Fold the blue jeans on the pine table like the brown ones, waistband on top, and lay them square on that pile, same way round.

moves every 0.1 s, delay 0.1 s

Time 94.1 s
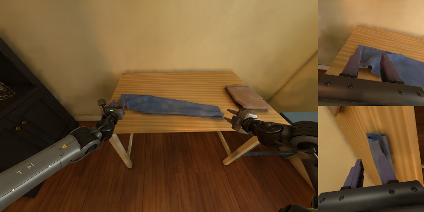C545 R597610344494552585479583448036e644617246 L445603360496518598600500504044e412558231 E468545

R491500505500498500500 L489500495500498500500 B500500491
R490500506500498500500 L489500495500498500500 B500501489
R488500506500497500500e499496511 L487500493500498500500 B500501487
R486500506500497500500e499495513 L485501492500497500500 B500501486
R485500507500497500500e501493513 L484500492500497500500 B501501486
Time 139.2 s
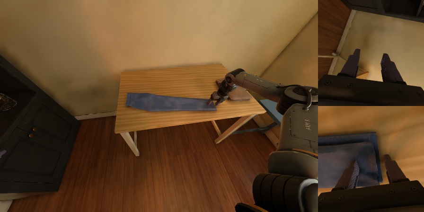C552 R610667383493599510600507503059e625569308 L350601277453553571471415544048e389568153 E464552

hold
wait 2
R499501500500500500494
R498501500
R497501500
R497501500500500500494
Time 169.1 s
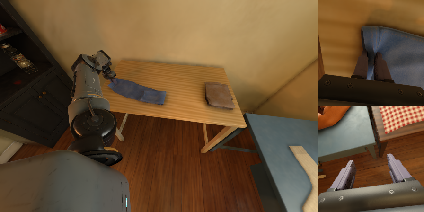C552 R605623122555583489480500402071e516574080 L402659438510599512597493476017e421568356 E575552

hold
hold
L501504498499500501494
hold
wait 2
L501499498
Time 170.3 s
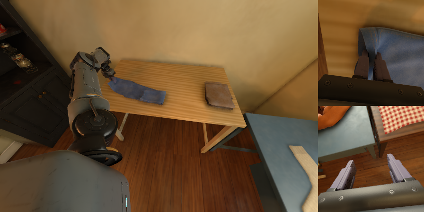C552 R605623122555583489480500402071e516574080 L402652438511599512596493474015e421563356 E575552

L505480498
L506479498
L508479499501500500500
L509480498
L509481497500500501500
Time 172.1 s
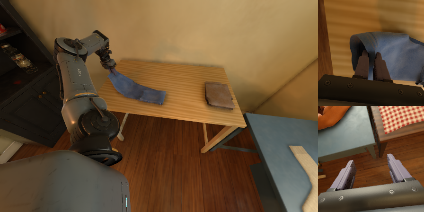C552 R605623122555583489480500402071e516574080 L410633436507599514597496474015e417551352 E575552

L500499500
hold
hold
hold
hold
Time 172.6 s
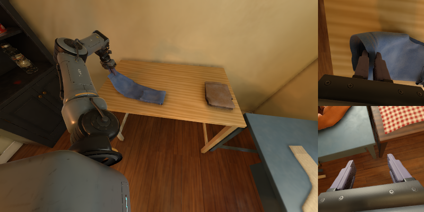C552 R605623122555583489480500402071e516574080 L410633436508599514597496474015e417550351 E575552

hold
hold
L504494499500500501500
L509488498501500502500
L514482497501500503500
L518479495501500504500
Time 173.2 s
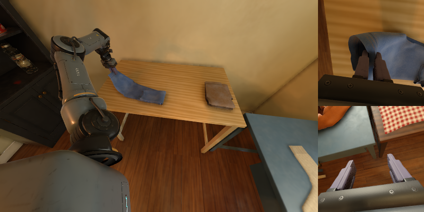C552 R605623122555583489480500402071e516574080 L414628435505599515597499474015e416547350 E575552

L521480494502500505500
L522481494502500505500
L523482494501500504500
L524483494501500504500
L525484494502500504500e506485497
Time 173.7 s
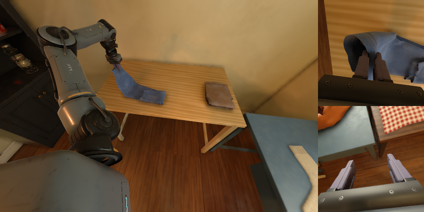C552 R605623122555583489480500402071e516574080 L426618431496598518596509474015e416539347 E575552

L526486493502500504500e508484497
L526488493501500504500e510485498
L526489493501500504500e513483499
L527490493501500505500e514486500
L528491492502500505500e516487501
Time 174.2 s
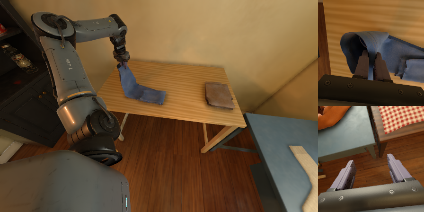C552 R605623122555583489480500402071e516574080 L441612428487597521595518475016e422530346 E575552

L529493492502500504500e518486500
L528494493501500504500e518488501
L528496493501501504500e521488502
L529497492501501504500e522488501
L529498492501500504500
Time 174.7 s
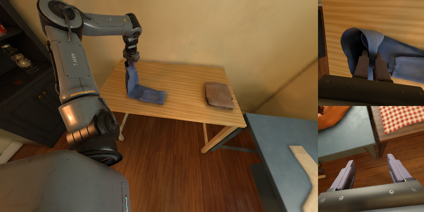C552 R605623122555583489480500402071e516574080 L456609423479595524593526475016e433523346 E575552

L529499492501500504500e523493503
L529501493501500504500e527491502
L529502493501500504500e527494503
L529504492501500504500e525499504
L528505492502500504500e529497502
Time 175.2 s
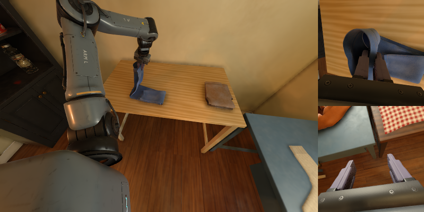C552 R605623122555583489480500402071e516574080 L472610419472593525591534476016e447521348 E575552

L527506493502500504500e533495500
L528508493501500504500e533498501
L527510492501500505500
L526510493501500505500
L526512493501500504500
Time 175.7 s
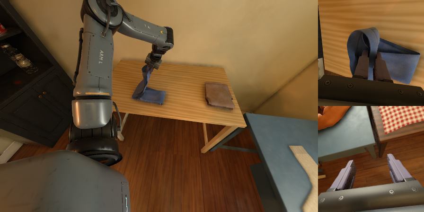C552 R605623122555583489480500402071e516574080 L487614415463589528587543477016e465521349 E575552

L526514493502500504500
L524516494502500505500
L523517494501501505500
L522518494501501505500
L521519495502500505500
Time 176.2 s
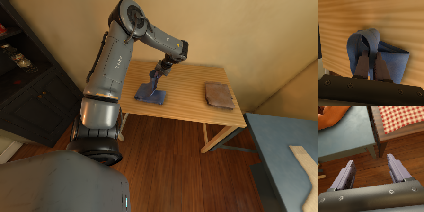C552 R605623122555583489480500402071e516574080 L501623412455584530583552478016e483527350 E575552

L519521495502500505500e530520500
L517522495501500504500
L513518497501500504500
L509512498
L504506499
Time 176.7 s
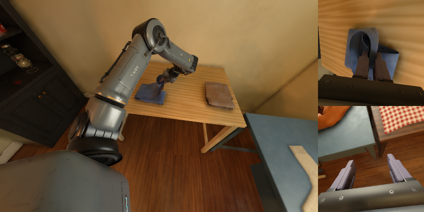C552 R605623122555583489480500402071e516574080 L509634410449580532578559479016e497536349 E575552

L501502500500500500500
hold
hold
hold
hold
hold
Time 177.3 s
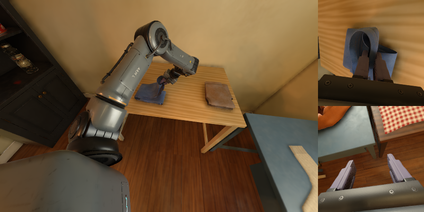C552 R605623122555583489480500402071e516574080 L509634410449580532578559479016e497537349 E575552

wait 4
L502507499501501501500
L505514499502501501500
L506516498502501501500
L506515498
L505515499502501501500
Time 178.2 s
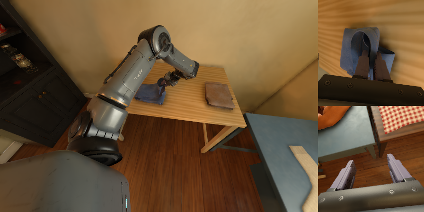C552 R605623122555583489480500402071e516574080 L511640409448578534577560479016e501541348 E575552

L504515499502501501500
L504515499502502501500
L504515499502502501500
L503514499502501502500
L502512499502501502500
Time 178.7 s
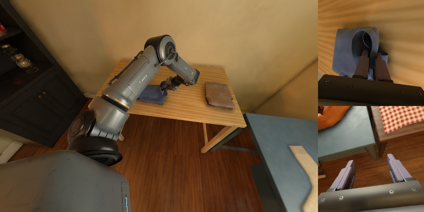C552 R605623122555583489480500402071e516574080 L513648408447576538575563480016e506547347 E575552

L501508499
L500503500
hold
hold
hold
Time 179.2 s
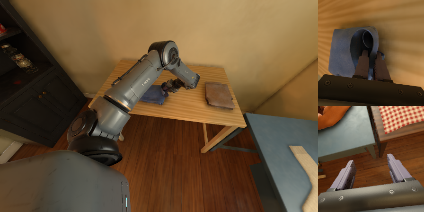C552 R605623122555583489480500402071e516574080 L514651408446574540574564480016e508549347 E575552

L500500500500500500510
L500500500500500500508
hold
hold
hold
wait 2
